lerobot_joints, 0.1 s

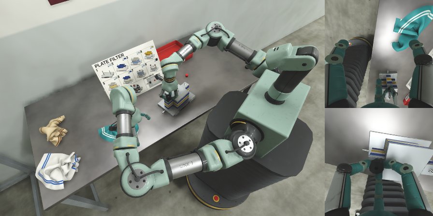R joints 107 2 -106 87 -99 91 -10, 474 61 127, 0 0 -100, -46 -89 0, 23, tips 0 -28 146, 17 8 145, -11 6 146. L joints 108 62 -91 105 -123 127 21, 448 362 209, 0 0 -100, 93 38 0, 142, tips 0 82 147, 71 -41 147, -71 -41 147. Torso joints 351. Base. Camera 83 549 913, 39 -41 -82, -77 -63 -5
{"right_j1.pos": 106.9, "right_j2.pos": 2.5, "right_j3.pos": -106.3, "right_j4.pos": 87.0, "right_j5.pos": -98.9, "right_j6.pos": 90.6, "right_j7.pos": -9.8, "right_grip.pos": 16, "right_thumb_x.pos": 0.0, "right_thumb_y.pos": -28.0, "right_thumb_z.pos": 146.0, "right_index_x.pos": 16.5, "right_index_y.pos": 8.1, "right_index_z.pos": 145.2, "right_middle_x.pos": -11.0, "right_middle_y.pos": 6.4, "right_middle_z.pos": 145.6, "left_j1.pos": 108.2, "left_j2.pos": 62.4, "left_j3.pos": -91.5, "left_j4.pos": 105.2, "left_j5.pos": -123.2, "left_j6.pos": 127.0, "left_j7.pos": 21.0, "left_grip.pos": 100, "left_thumb_x.pos": 0.0, "left_thumb_y.pos": 82.0, "left_thumb_z.pos": 146.6, "left_index_x.pos": 71.1, "left_index_y.pos": -41.1, "left_index_z.pos": 146.5, "left_middle_x.pos": -71.1, "left_middle_y.pos": -41.0, "left_middle_z.pos": 146.5, "t1.pos": 351.2, "forward.pos": 0.0, "left.pos": 0.0, "turn_left.pos": 0.0}

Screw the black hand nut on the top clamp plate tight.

{"right_j1.pos": 106.9, "right_j2.pos": 2.5, "right_j3.pos": -106.4, "right_j4.pos": 87.1, "right_j5.pos": -98.8, "right_j6.pos": 90.7, "right_j7.pos": -9.7, "right_grip.pos": 15, "right_thumb_x.pos": 0.0, "right_thumb_y.pos": -29.6, "right_thumb_z.pos": 146.0, "right_index_x.pos": 17.0, "right_index_y.pos": 8.6, "right_index_z.pos": 145.8, "right_middle_x.pos": -12.1, "right_middle_y.pos": 6.4, "right_middle_z.pos": 146.1, "left_j1.pos": 108.2, "left_j2.pos": 62.3, "left_j3.pos": -91.5, "left_j4.pos": 105.1, "left_j5.pos": -123.2, "left_j6.pos": 127.1, "left_j7.pos": 21.0, "left_grip.pos": 100, "left_thumb_x.pos": 0.0, "left_thumb_y.pos": 82.0, "left_thumb_z.pos": 146.6, "left_index_x.pos": 71.1, "left_index_y.pos": -41.1, "left_index_z.pos": 146.5, "left_middle_x.pos": -71.1, "left_middle_y.pos": -41.0, "left_middle_z.pos": 146.5, "t1.pos": 351.2, "forward.pos": 0.1, "left.pos": 0.1, "turn_left.pos": 0.0}
